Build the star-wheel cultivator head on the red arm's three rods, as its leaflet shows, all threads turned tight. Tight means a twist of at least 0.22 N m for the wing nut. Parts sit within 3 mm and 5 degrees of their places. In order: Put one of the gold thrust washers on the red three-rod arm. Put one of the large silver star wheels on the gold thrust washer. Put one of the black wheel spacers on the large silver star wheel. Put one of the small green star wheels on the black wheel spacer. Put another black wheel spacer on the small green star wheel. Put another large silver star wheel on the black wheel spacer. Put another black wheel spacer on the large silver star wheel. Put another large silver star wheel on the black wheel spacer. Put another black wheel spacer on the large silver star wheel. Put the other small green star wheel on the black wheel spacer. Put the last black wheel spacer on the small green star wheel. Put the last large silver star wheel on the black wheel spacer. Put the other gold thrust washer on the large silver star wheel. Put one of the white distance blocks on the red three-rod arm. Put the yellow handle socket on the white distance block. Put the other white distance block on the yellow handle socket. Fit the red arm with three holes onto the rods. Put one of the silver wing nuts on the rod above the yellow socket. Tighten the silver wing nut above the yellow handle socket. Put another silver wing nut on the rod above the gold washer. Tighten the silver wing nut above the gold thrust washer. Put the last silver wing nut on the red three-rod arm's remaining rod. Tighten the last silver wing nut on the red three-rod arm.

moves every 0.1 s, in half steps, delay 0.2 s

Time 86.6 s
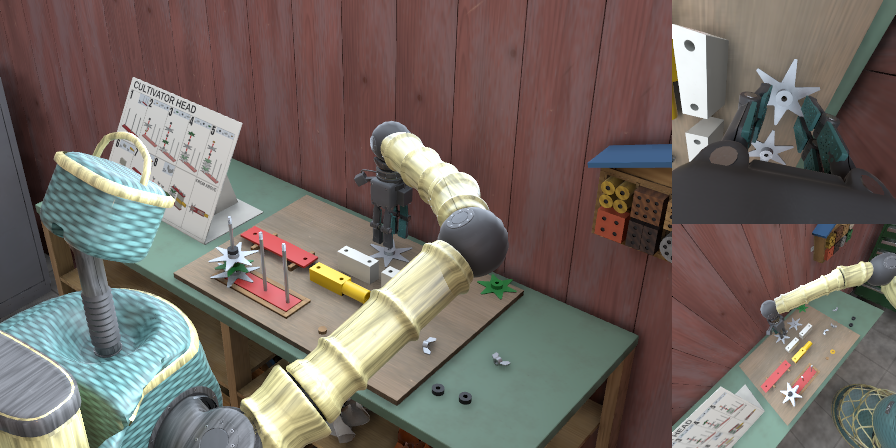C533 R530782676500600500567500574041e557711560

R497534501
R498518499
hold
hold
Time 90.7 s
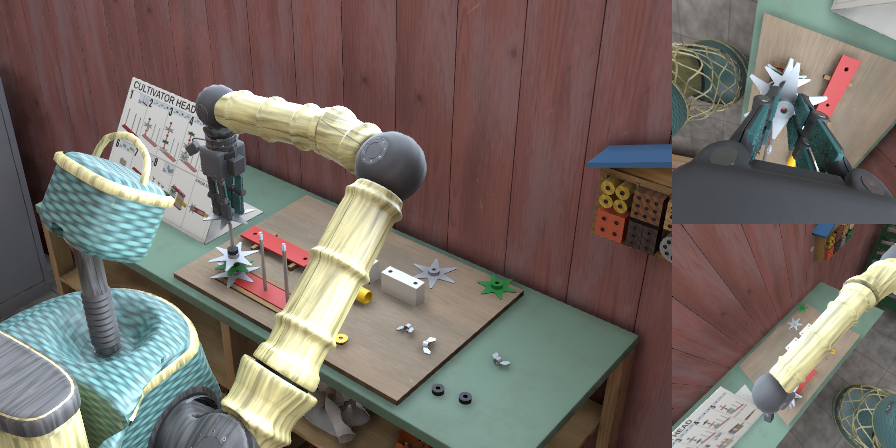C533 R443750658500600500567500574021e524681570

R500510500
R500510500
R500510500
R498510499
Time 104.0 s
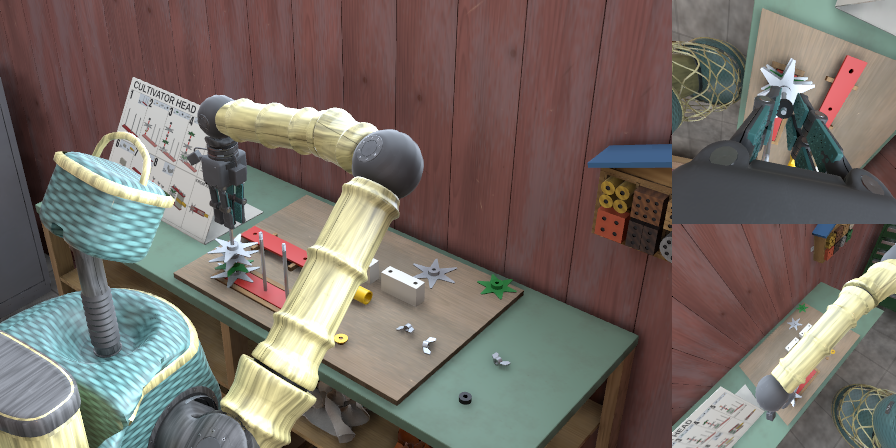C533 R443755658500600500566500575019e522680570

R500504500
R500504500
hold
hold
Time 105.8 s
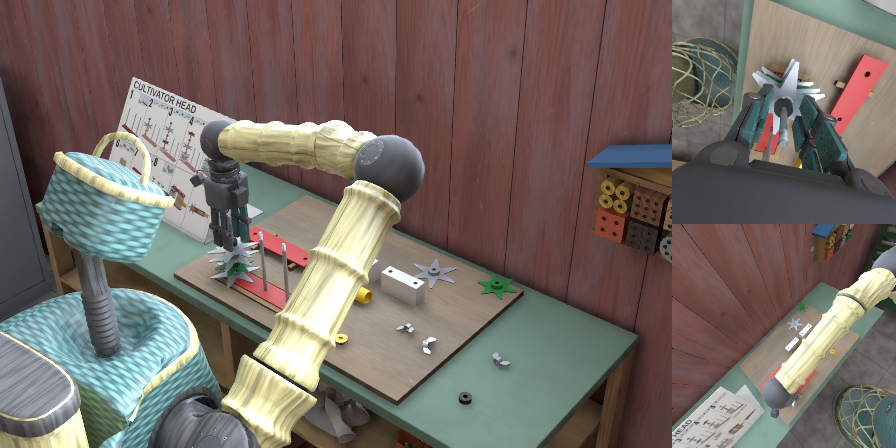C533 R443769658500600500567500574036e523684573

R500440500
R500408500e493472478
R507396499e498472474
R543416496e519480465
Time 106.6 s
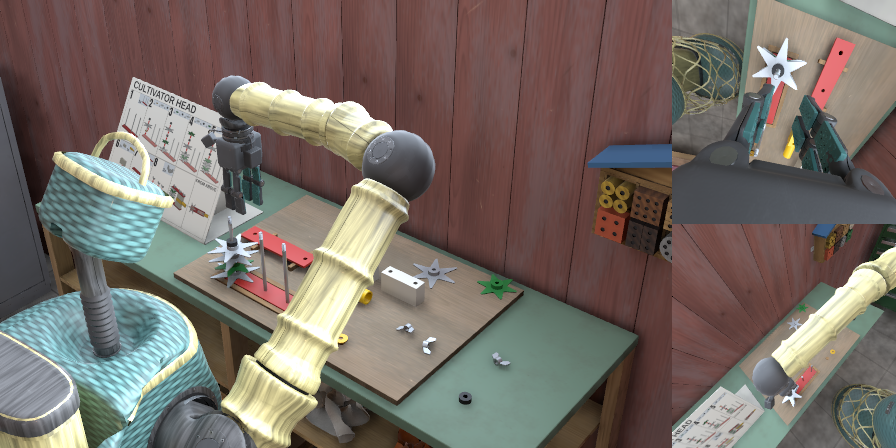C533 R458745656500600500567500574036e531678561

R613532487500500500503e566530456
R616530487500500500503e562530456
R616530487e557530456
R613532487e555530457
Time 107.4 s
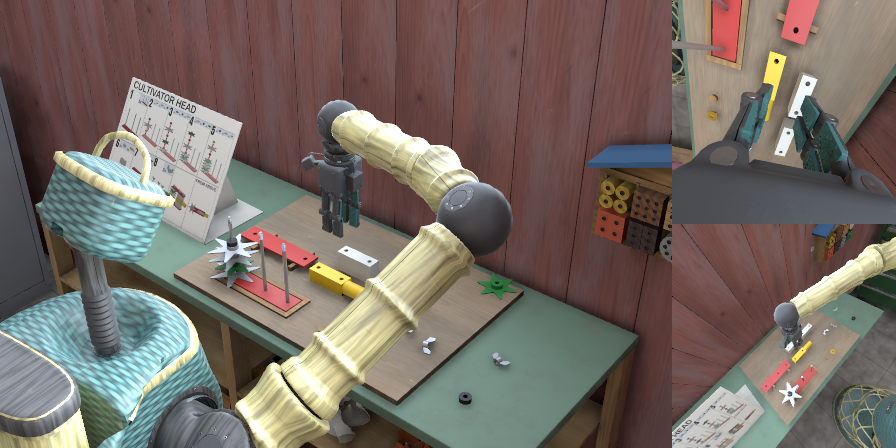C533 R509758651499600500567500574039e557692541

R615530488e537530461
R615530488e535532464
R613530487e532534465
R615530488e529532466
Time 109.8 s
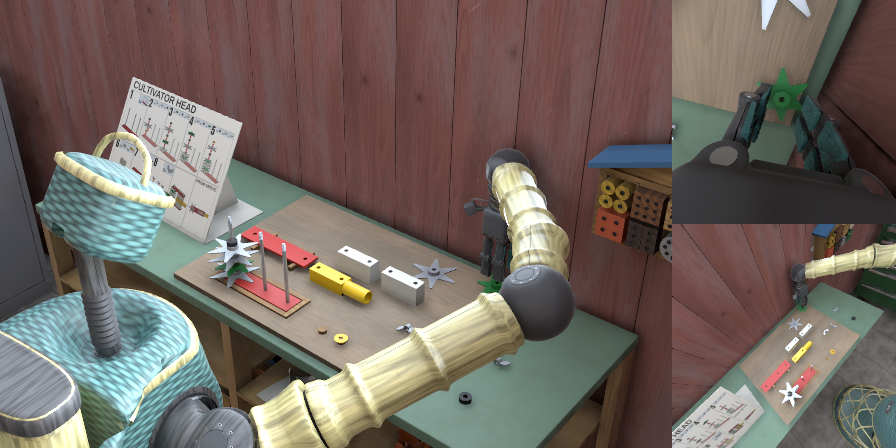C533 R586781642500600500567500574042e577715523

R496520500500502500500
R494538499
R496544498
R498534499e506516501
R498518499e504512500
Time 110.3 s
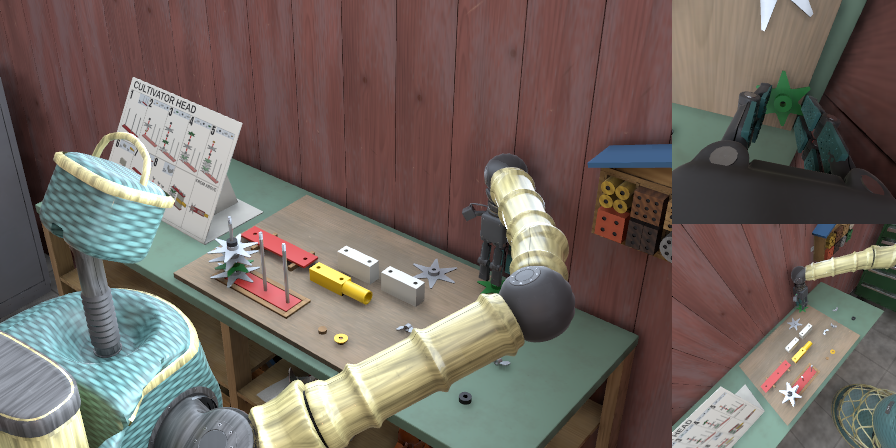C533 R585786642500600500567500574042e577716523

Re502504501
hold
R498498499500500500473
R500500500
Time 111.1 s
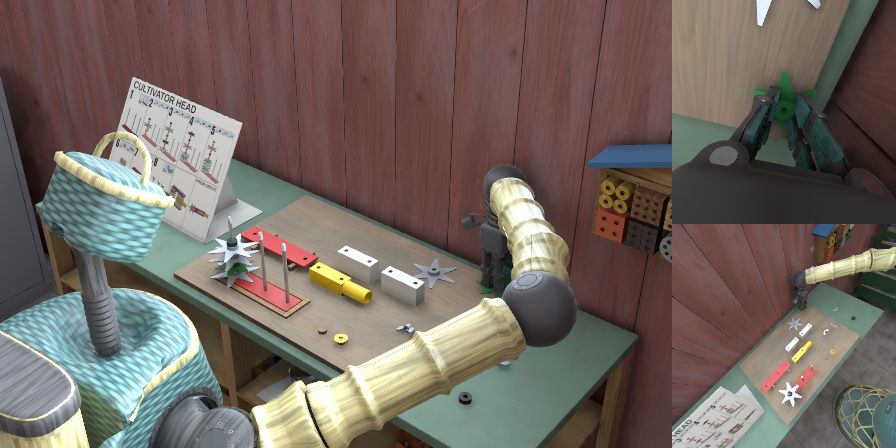C533 R586790642500600500567500574021e578718523

hold
hold
R486476501
R469452504500502500500
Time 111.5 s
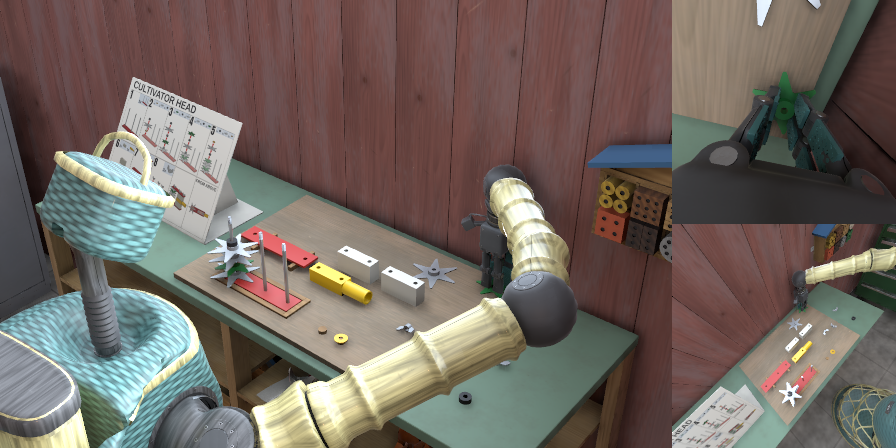C533 R586790642500600500567500574021e578718523

R434440508500504500500e486468506
R406442511498504499500e483466511
R393450514498506499500e480464517
R389454514500506500500e477462522
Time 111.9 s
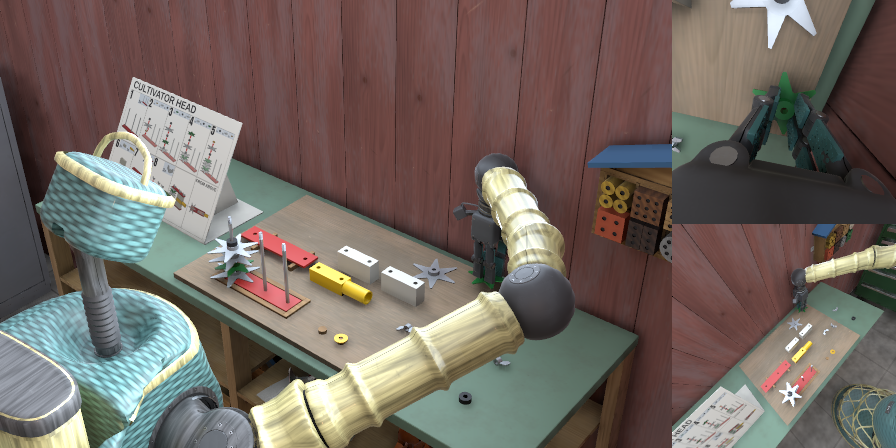C533 R576781643500600501569500572021e575711524

R388456511499506502500e475462521
R387454513499506502500e473462526
R387456513499506502500e470462527
R389456514500506500500e466460530
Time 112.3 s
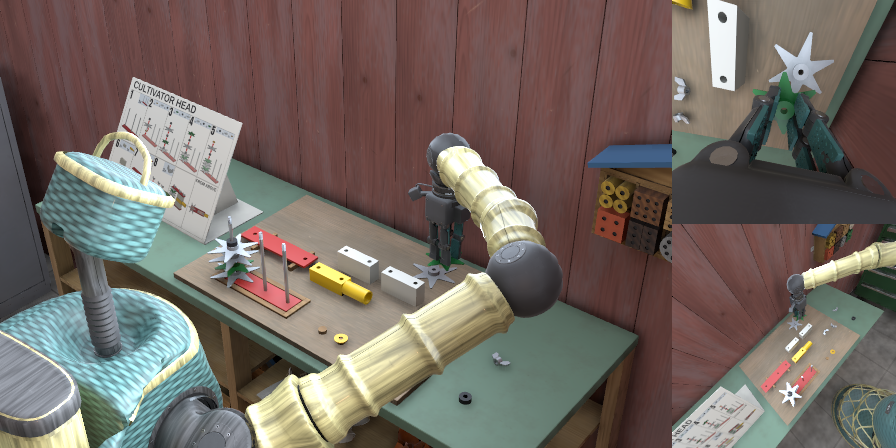C533 R551771646500600500572500569021e570703528

R389456514500506500500e465462531
R389456514500506500500e462462534
R389458514499506502500e459462535
R387458513499506502500e455462537
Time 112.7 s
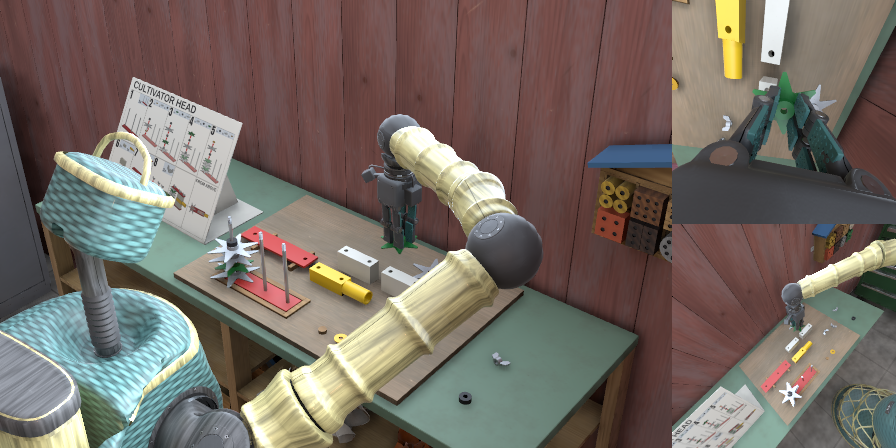C533 R527761649501600500575499566021e562694535

R387456513500506500500e453462538
R390458512500506500500e451462537
R389460514499506502500e448462538
R387468513499506502500e444466541
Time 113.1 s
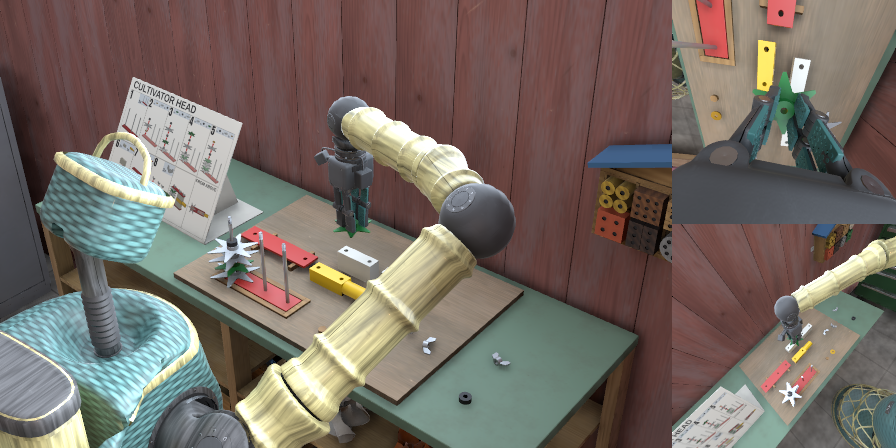C533 R502752652501600500578499562021e551685544

R384478513502506501500e441470543
R382488514502506501500e440474545
R382496514500506500500e436478548
R383500513500506500500e434480549
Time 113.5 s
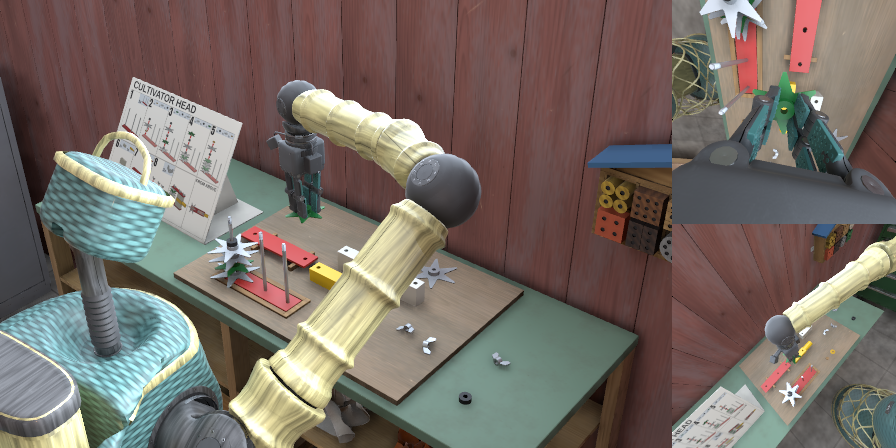C533 R477746654501600500581499559021e538678554

R387502513499506502500e435484547
R397504511501504503500e439488542
R423514509502504501500e455496533
R452522506
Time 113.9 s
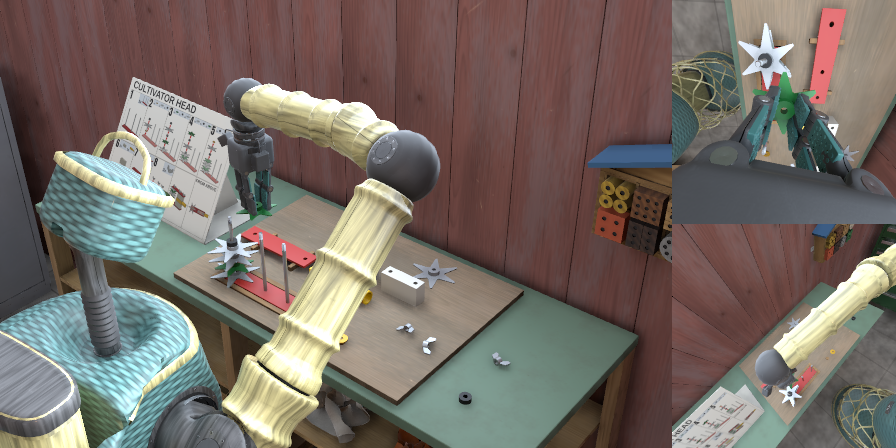C533 R452746657501600499584500555021e523674564

R478516502
hold
hold
hold
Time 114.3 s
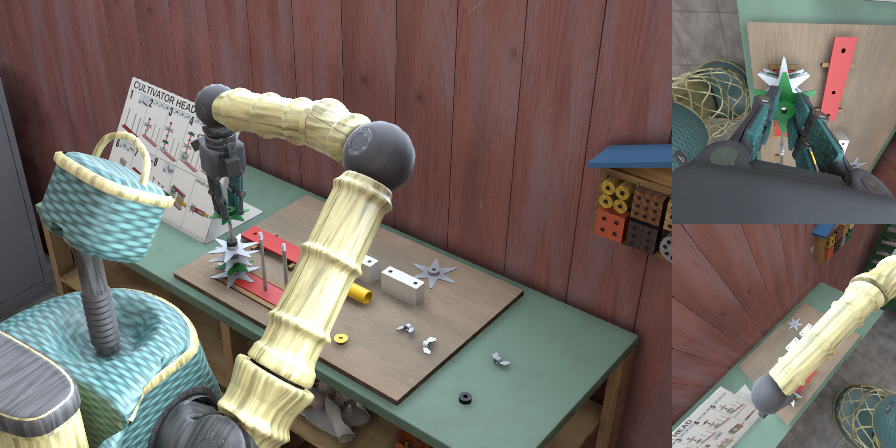C533 R443750658501600500584499554021e519675567

hold
hold
R503500499
hold
hold
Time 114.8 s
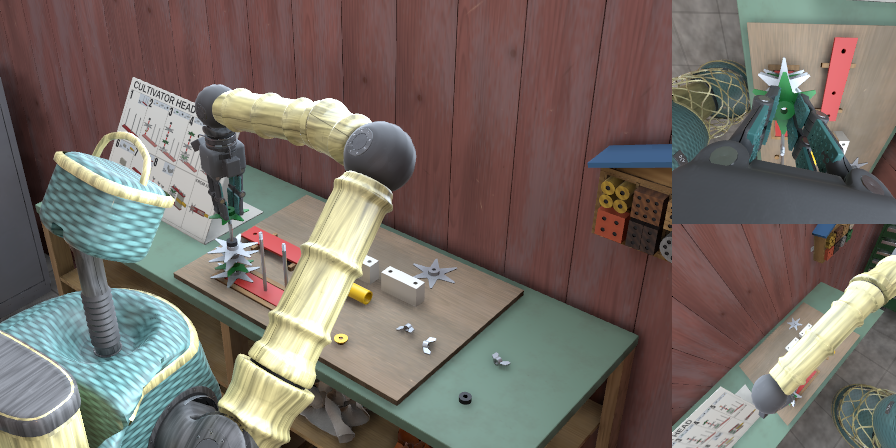C533 R443750658500600500584500554021e519675567

hold
R498502499
R498506499
R498510499
R500510500
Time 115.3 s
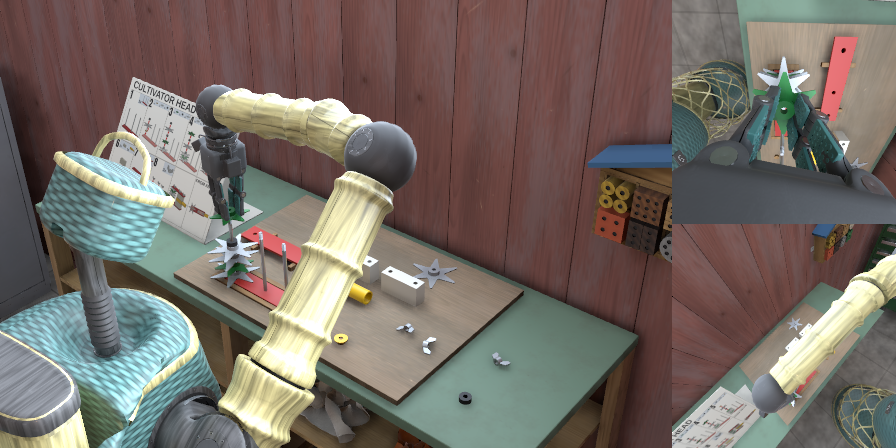C533 R443750658500600500584500554021e519675567

R500510500
R500510500
R500510500
R500510500
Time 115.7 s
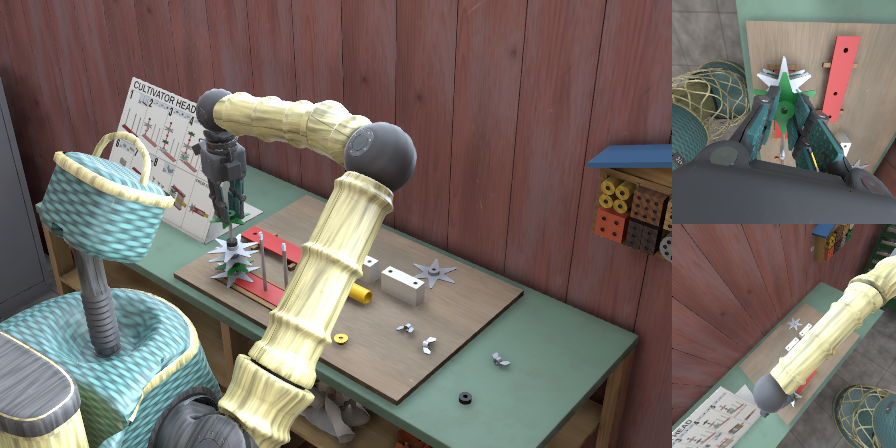C533 R443752658500600500584500554021e520675568

R500512500
R500512500
R500508500
hold
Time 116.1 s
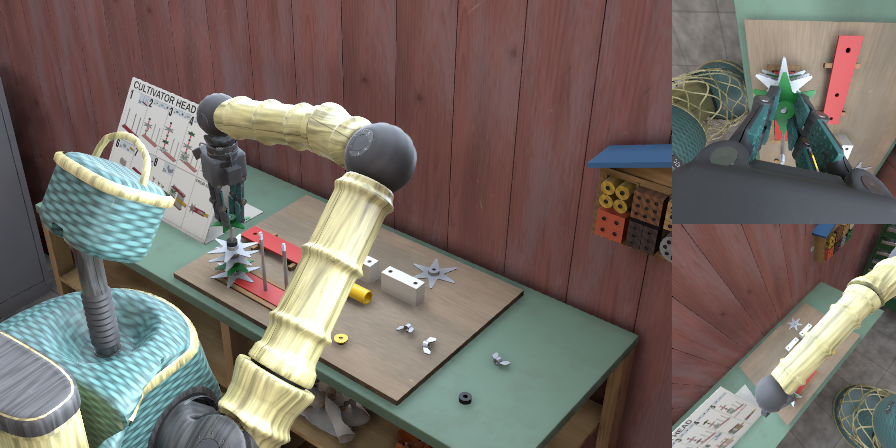C533 R443755658500600500584500554021e520676568

hold
R501502503
hold
R501502503
R499502502
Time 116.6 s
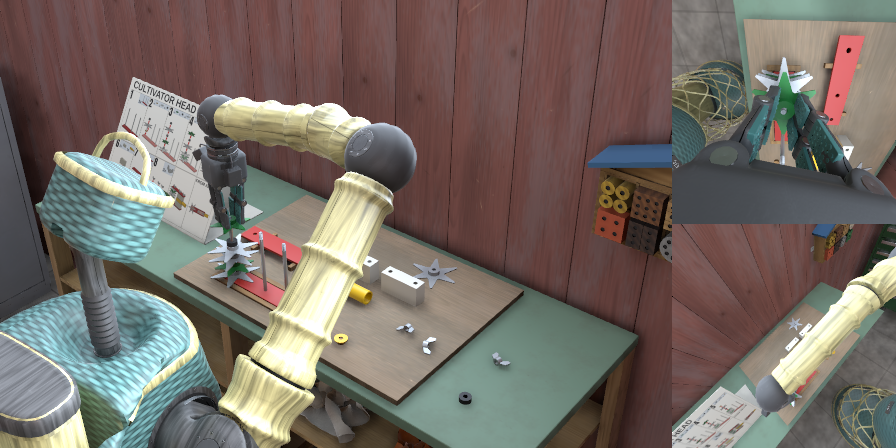C533 R443755658500600500584500554021e520676568

hold
hold
R500502500
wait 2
R503502499
hold
R504502502
R502504501
hold
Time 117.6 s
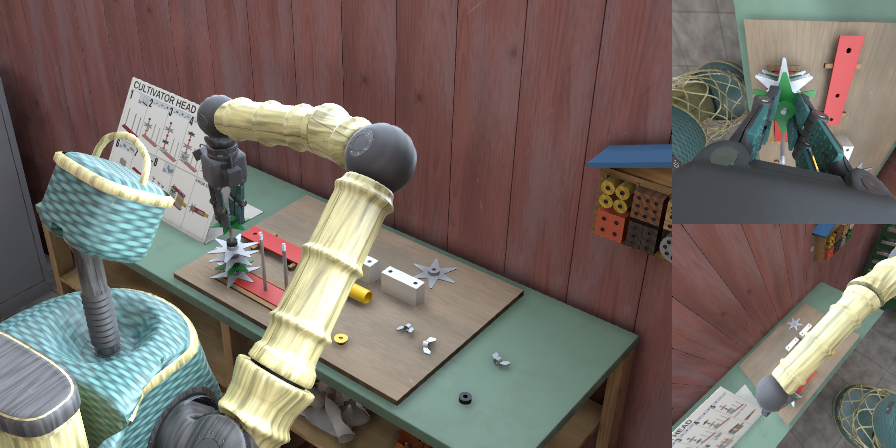C533 R443755658500600500584500554021e520676568

R500504500
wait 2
R500504500
R498502499
hold
R501502498
hold
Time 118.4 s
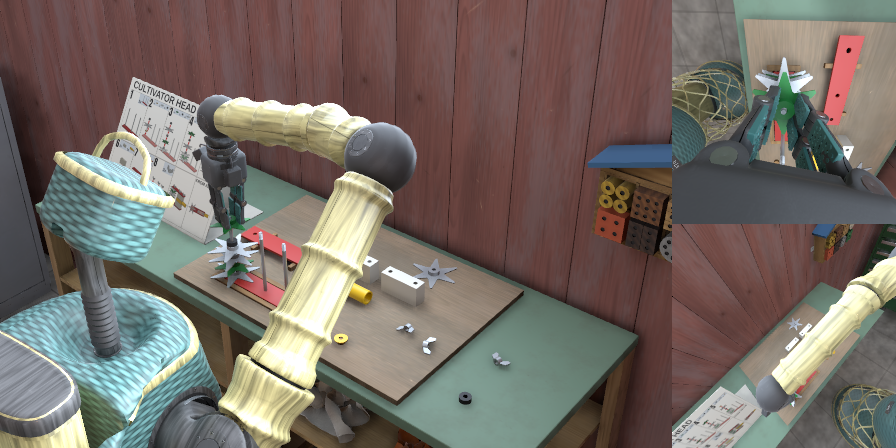C533 R443755658500600500584500554021e519675568

R502500501
R503500504
Re504506505
R499498502
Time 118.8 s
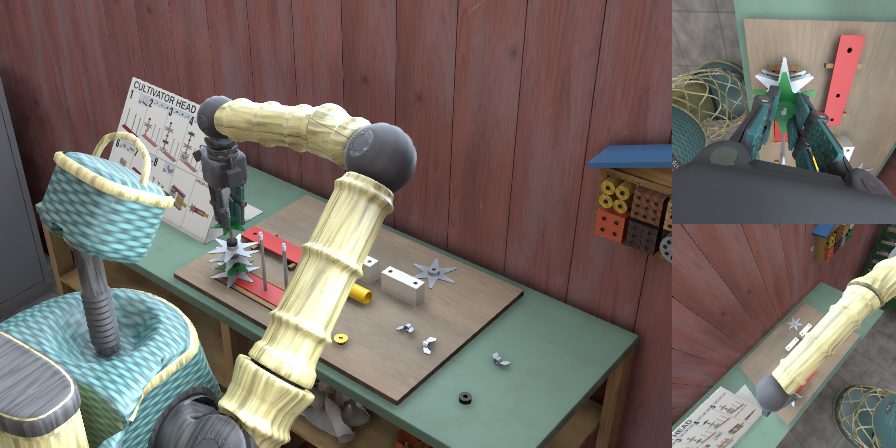C533 R443756658500600500584500554021e520676568

hold
R497498501
R497500501
hold
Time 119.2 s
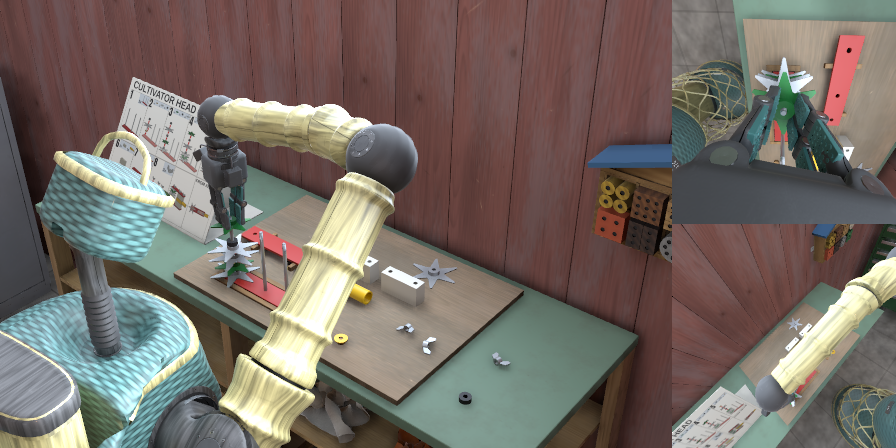C533 R443755658500600500584500554021e520676569

R500502500
hold
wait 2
R500524500500500500510
R500548500
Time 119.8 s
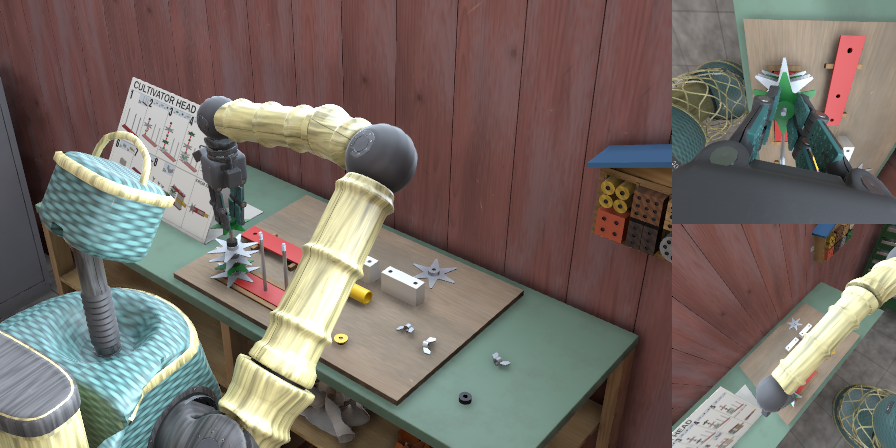C533 R443756658500600500584500554021e520676569

R500550500
R498534499500500500507e504514509
R496516498e505512507
R500506500
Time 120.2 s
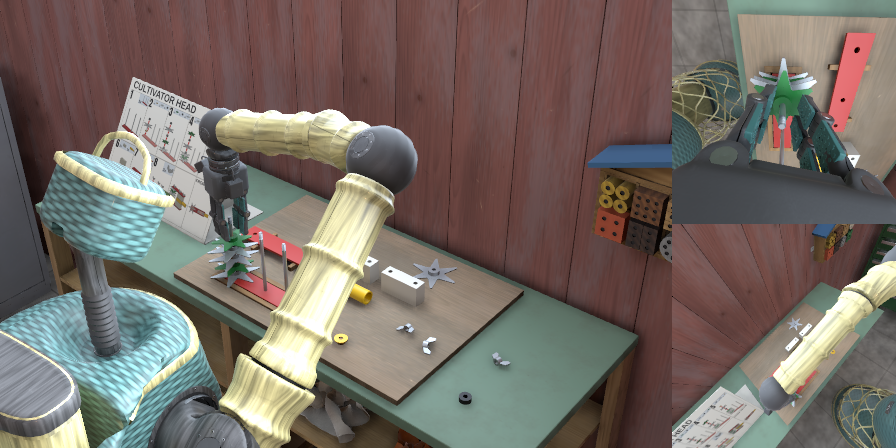C533 R443764658500600500584500554034e520679571

R500500500
hold
hold
hold
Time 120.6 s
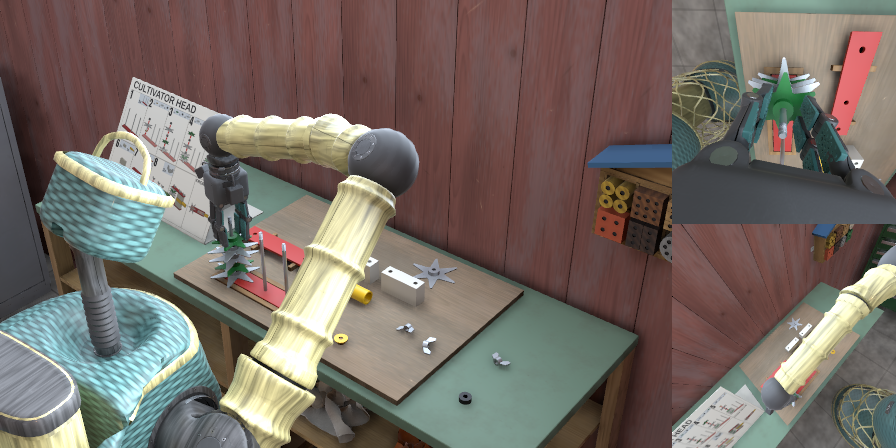C533 R443766658500600500584500554038e521680571

R500470500
R501438498
R513414489e506474467
R529410475e523474453
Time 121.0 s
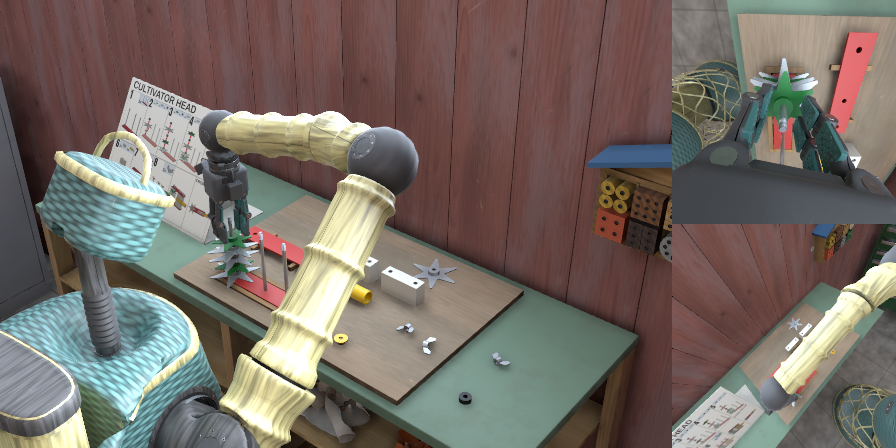C533 R443759658500600500584500554038e520677569

R559438452500496500500e548480435
R580472429500494500500e572492420
R592492420500494500500e582502414
R595500419497494501500e581508411
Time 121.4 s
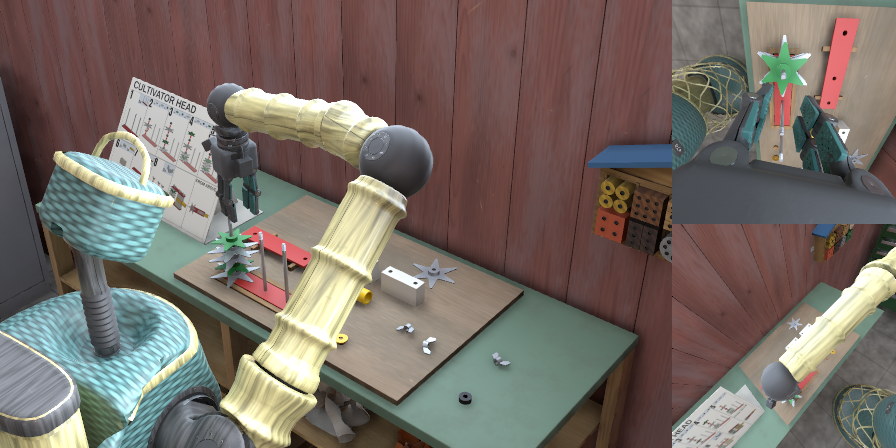C533 R454746648500600501583499556038e530673555

R592506420497494501500e577514410
R592510420498494499500e574520408
R592518420498494499500e572526407
R592528420498494499500e569532408
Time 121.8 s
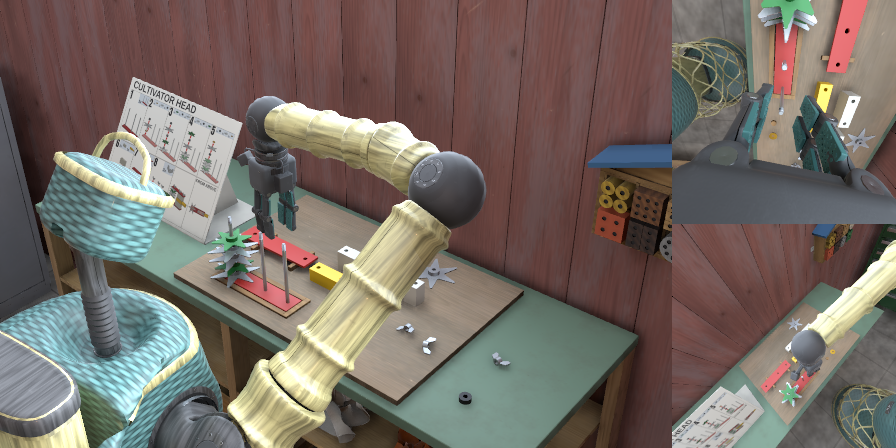C533 R475746631500600501580500559038e547676535

R590536423498494499500e566538408
R588540424498492499500e562544408
R588542424498492499500e558548406
R586542423498494499500e553552404
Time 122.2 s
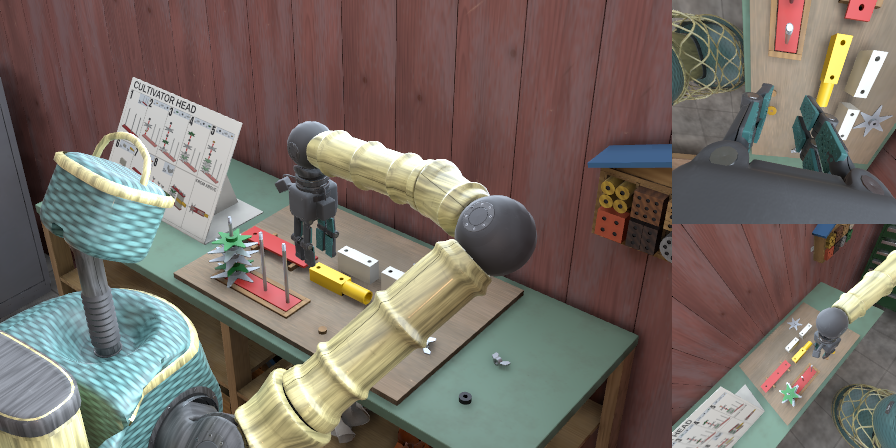C533 R495753614500600501577500563038e562684514

R586542423498494499500e548554401
R588542424498494499500e543558398
R588542424498494499500e539564396
R588542424498494499500e533568395
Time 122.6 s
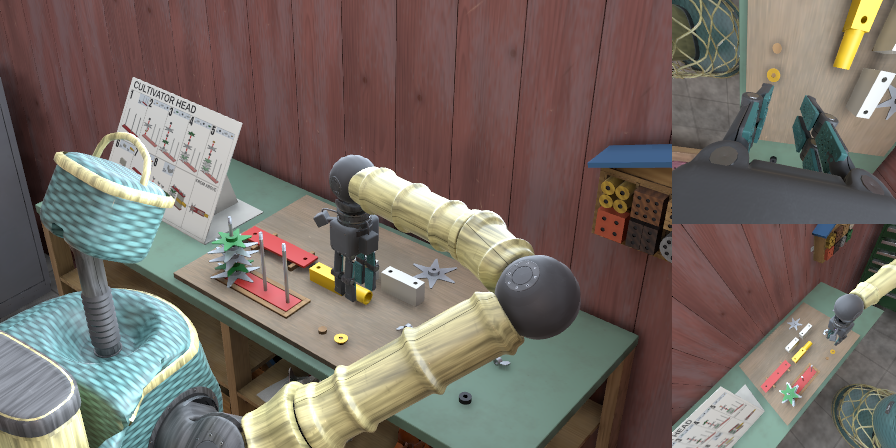C533 R514762597500600501574500567038e573696492

R588542424498494499500e525568393
R588542424498494499500e519574395
R588540424499494497500e512578396
R587542426501494498500
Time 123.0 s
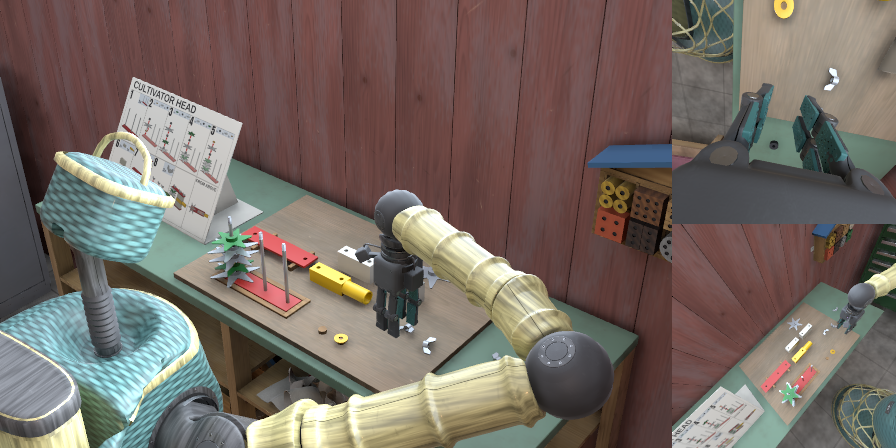C533 R533771580499600500571500570038e579712469

R587542426498494499500
R582540430498494499500
R566538444498494499500
R546534461
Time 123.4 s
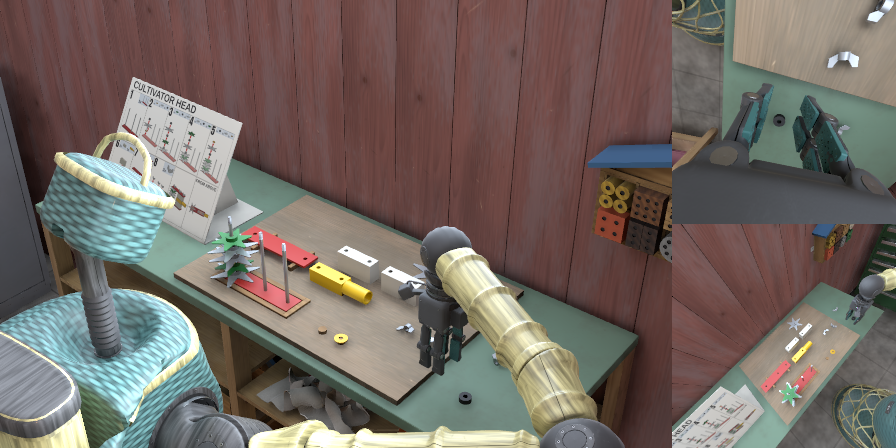C533 R552780564499600501568500573038e579729447

R524522481499498497500
hold
hold
hold
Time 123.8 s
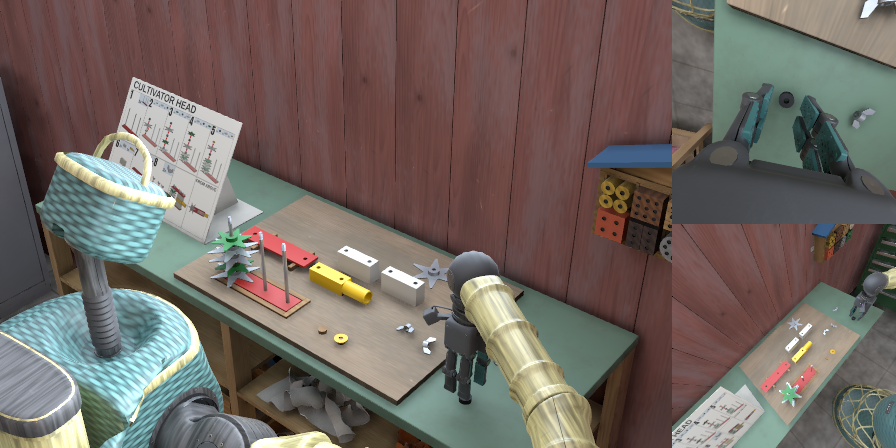C533 R559785559500600501566500575038e578736440

hold
R501518503
R503536506
R503540506
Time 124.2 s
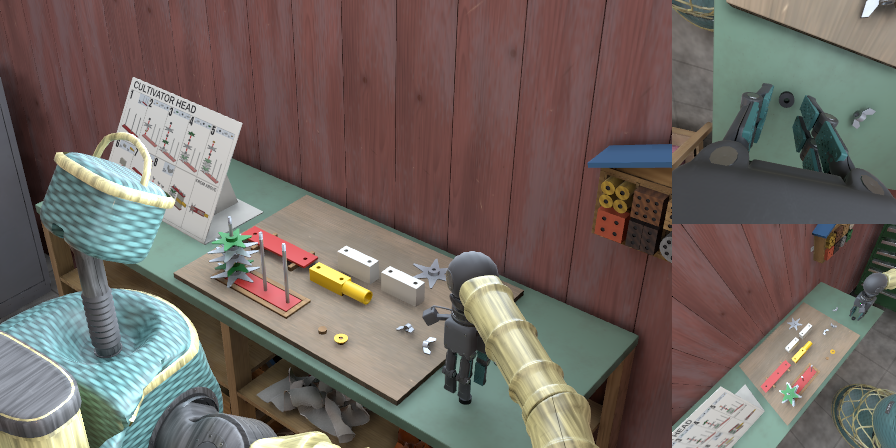C533 R559787559500600500567500575038e578736440

R501532503
R498520499
R498506499
hold
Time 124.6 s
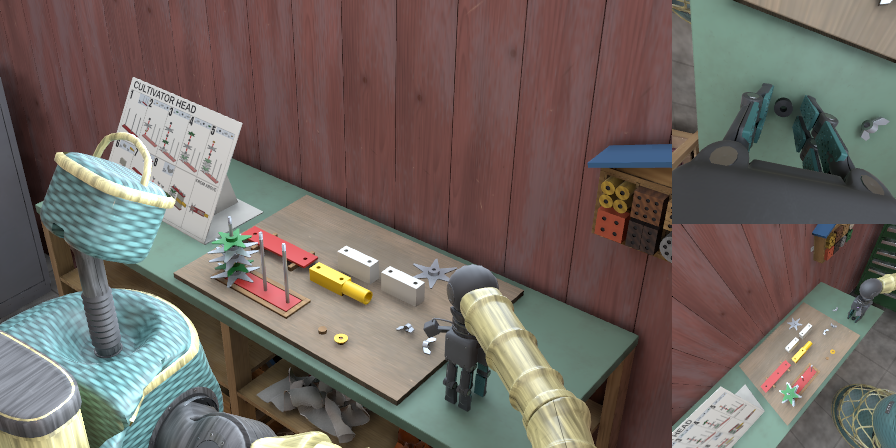C533 R559794560500600500567500575038e578737441

R499498502500500500475
hold
hold
hold
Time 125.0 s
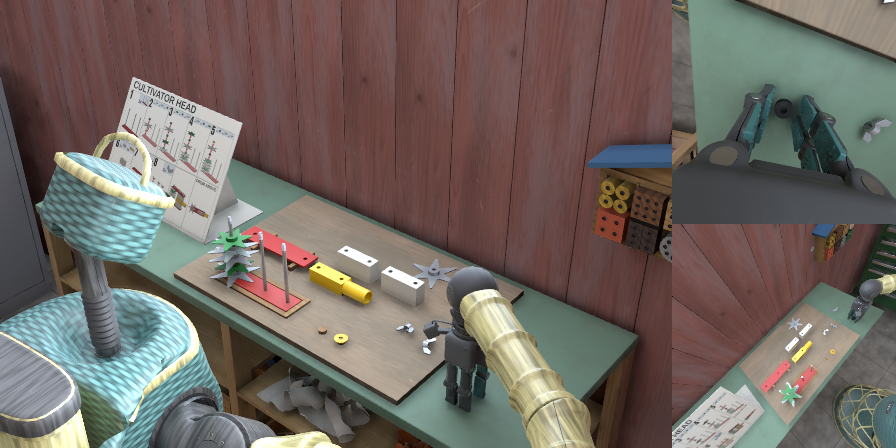C533 R559794560500600500567500575020e578737441

hold
R498500499500500500492
hold
hold
hold
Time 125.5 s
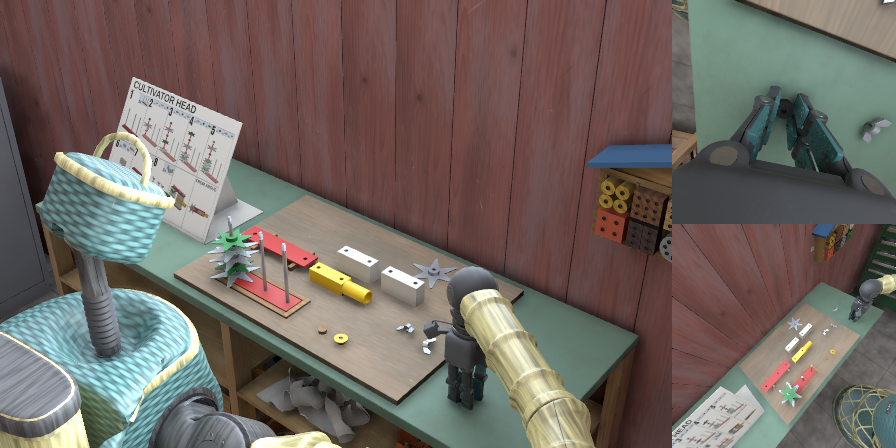C533 R559794560500600500566500575019e578737441

R487474511e504490514
R473448524e506472531
R446440546
R423444564
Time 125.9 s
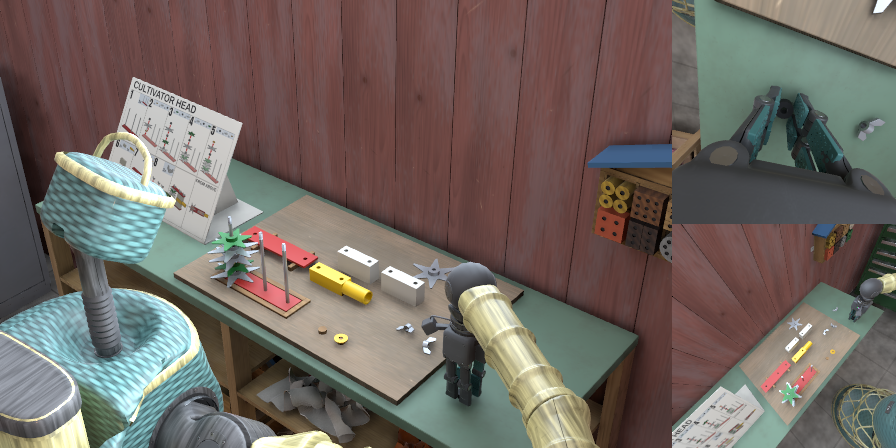C533 R557789562500600500567500575019e579734444

R413448574
R410452577e500424606
R410454577
R410454577
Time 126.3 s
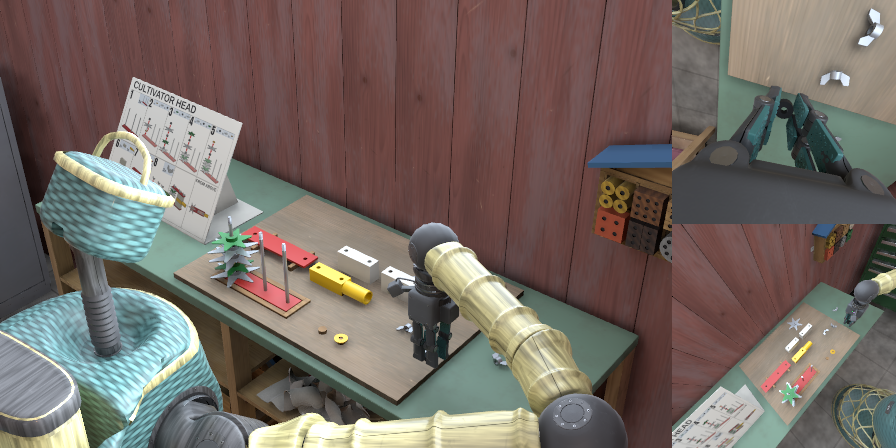C533 R539777577501600500566500575019e580717464

R409452578e479426609
R407454578e474434609
R410456577e468440608
R410454577e460440606
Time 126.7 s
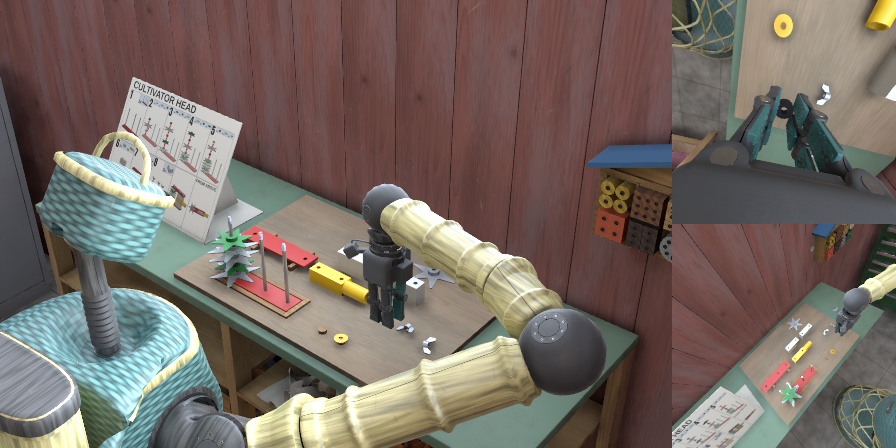C533 R519767594501600500566500575019e575700488

R409452578e455442603
R409452578e448446602
R410454577e446452598
R410456577e442458596
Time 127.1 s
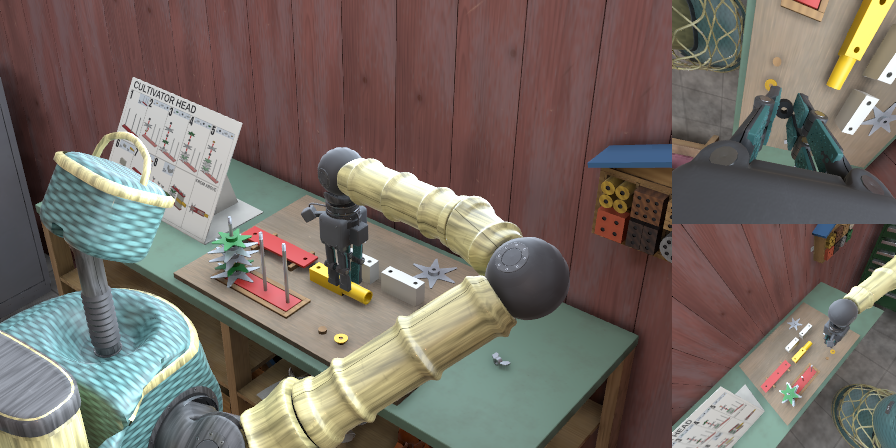C533 R499757611500600500566500575019e565687511

R409458578e438462596
R408464580e433466596
R407476582e429474596
R405488581e426482597
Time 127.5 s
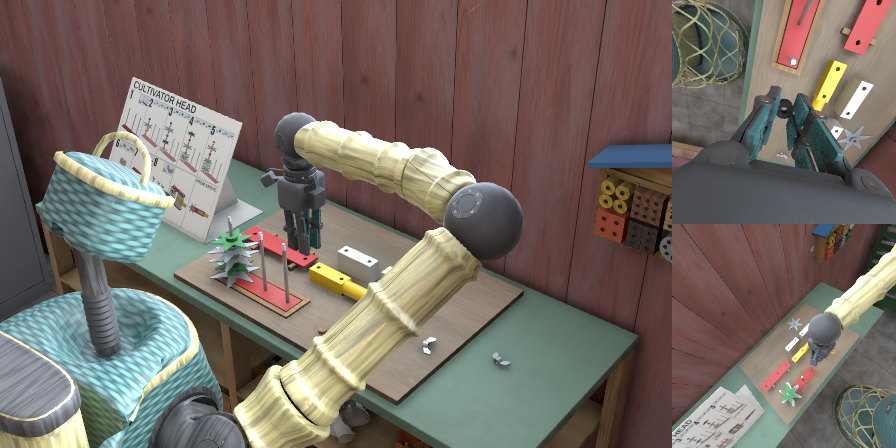C533 R479747628500600500566500575019e552679532

R404498583e424488598
R404502583e422494597
R406504579e421500589
R413506574e426504581
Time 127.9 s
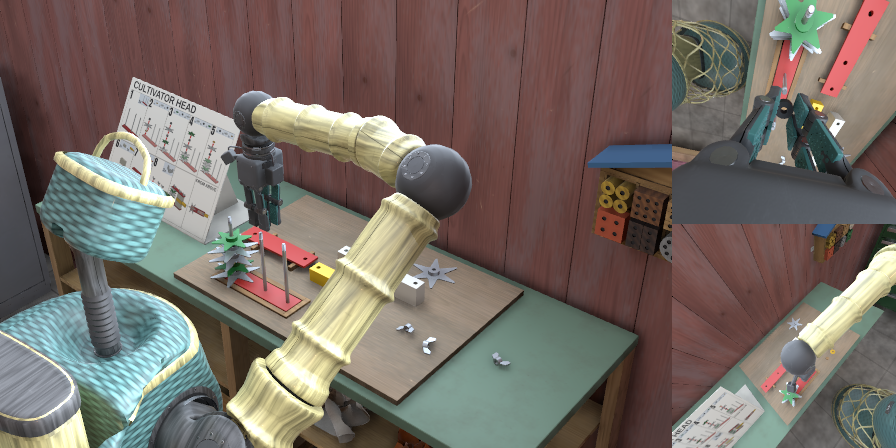C533 R458746645500600499566500575019e535676554

R436516557e444510563
R460524538e467512541
R483518516
hold
